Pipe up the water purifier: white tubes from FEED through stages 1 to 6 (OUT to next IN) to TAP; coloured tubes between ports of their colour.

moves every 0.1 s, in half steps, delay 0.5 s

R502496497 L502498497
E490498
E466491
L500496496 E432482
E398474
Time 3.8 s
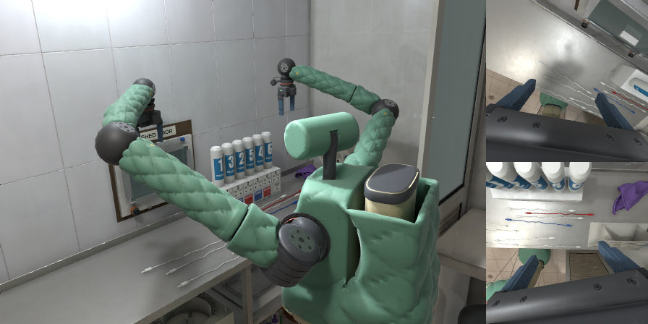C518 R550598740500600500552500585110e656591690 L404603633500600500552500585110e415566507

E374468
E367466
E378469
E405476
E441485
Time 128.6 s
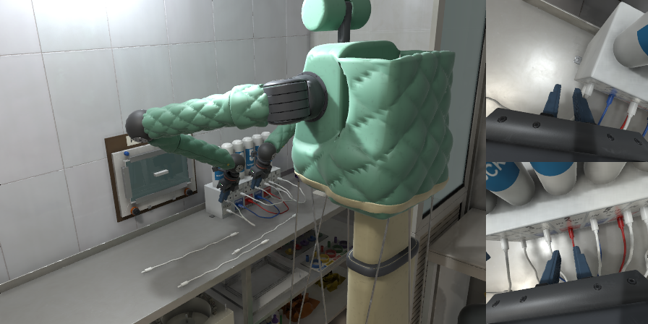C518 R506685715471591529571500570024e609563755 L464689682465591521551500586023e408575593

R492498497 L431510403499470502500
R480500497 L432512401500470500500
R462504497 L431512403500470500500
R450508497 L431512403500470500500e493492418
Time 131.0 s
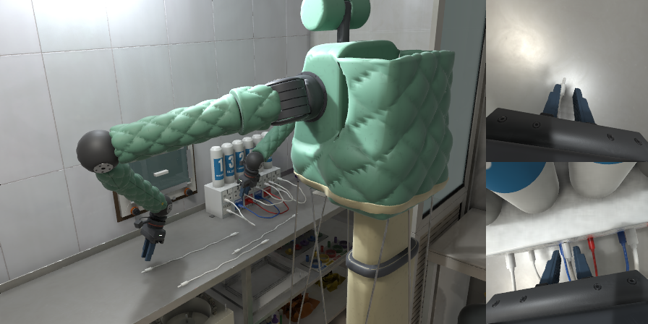C518 R492695715471591529571500570024e596571751 L397705589468591475438500578023e403571508

hold
hold
R503498499500502500476 L503496499
hold
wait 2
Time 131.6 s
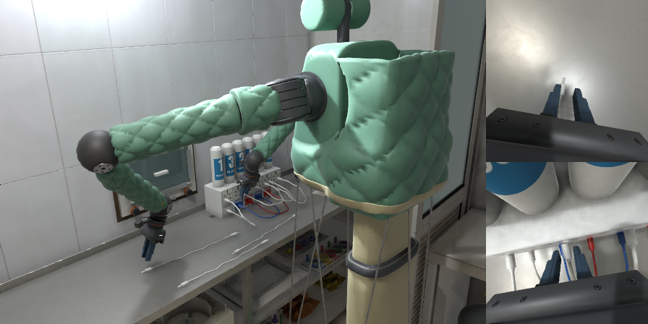C518 R492695715471591529571500570024e596570752 L397705590468591475438500578023e403571509

R502496501
R497496508501500503500
R492494514502500504500
R485492521504500505500
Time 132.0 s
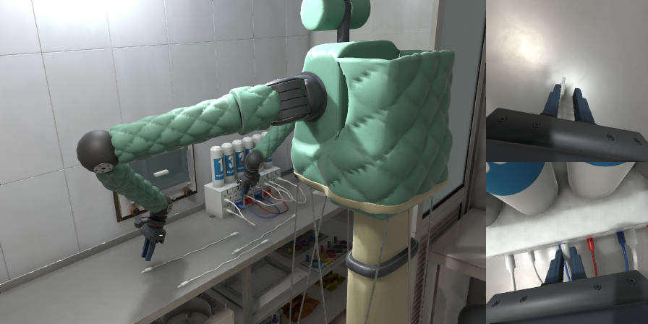C518 R492695715472591530572500570012e596571751 L397705590468591475438500578023e403571509

R480492528506500506500
R479490529507500507500e483496497 L502498501
R477490533e483496497
hold
R481492526
R489492517507502504500
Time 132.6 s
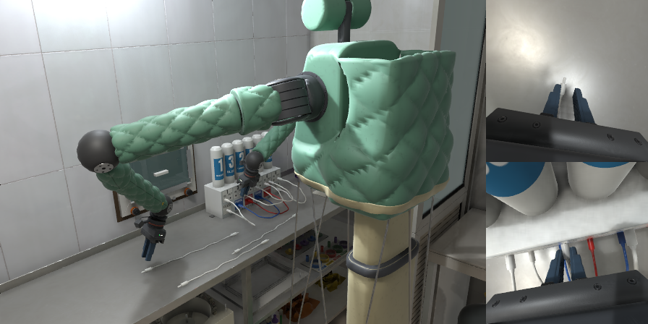C518 R491695716471591529571500570013e596571751 L397704589468591475438500578023e403571509

R496494510505502503500
R503496499502500501500
R508496495
hold
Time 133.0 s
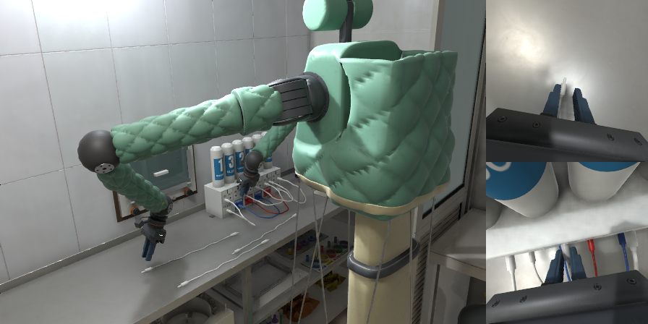C518 R491695716472592528571500570013e595570751 L397704589468591475438500578023e403571509

hold
R508496495500500500511
hold
R505496496
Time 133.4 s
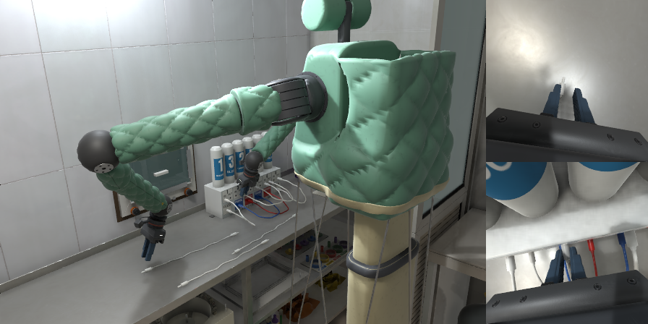C518 R491695716472591529571500570012e595570752 L397705590468591475438500578023e403571509

hold
R502498501
R506486499
R506472494500502500500
